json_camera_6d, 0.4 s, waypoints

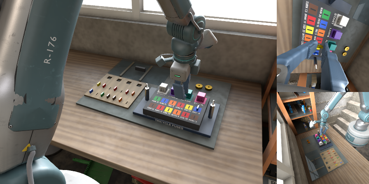R 151 -4 742, 12 67 73, 43 -70 57, 17. Base. Camera 559, -4 -80 -60
{"arm": {"position": [0.151, -0.004, 0.742], "rotation": [-0.894, -0.250, 0.373, 0.433, -0.701, 0.567], "gripper": 0.017}, "base": [0.000, 0.000, 0.000]}

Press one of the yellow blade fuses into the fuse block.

{"arm": {"position": [0.182, 0.029, 0.756], "rotation": [-0.891, -0.248, 0.381, 0.434, -0.712, 0.551], "gripper": 0.000}, "base": [0.000, 0.000, 0.000]}
